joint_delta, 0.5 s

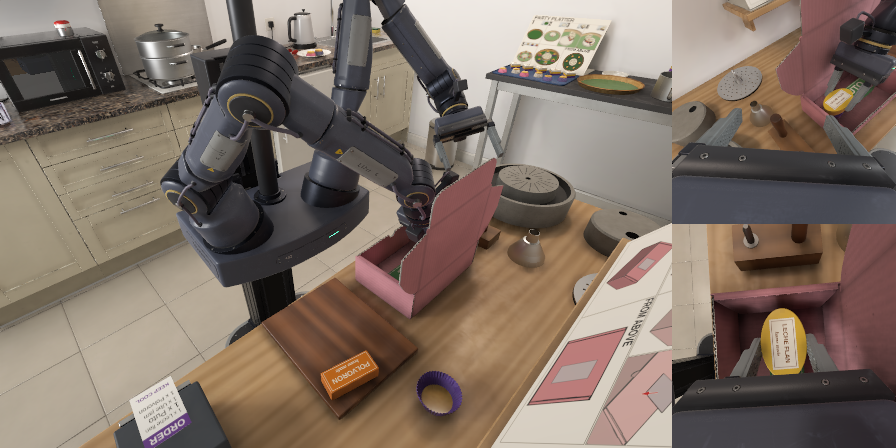R joints -27 53 15 96 -12 30 133, 397 170 60, -3 45 -89, 100 6 0, 57. L joints 52 -7 -4 130 63 54 33, 355 343 198, 76 -38 -52, -57 -78 -26, 110. Torso joints 530. Base. Camera 748 -382 586, -63 50 -60, 63 77 -3

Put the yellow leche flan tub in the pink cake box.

R502502498504500494497490 L500501500499500500500500
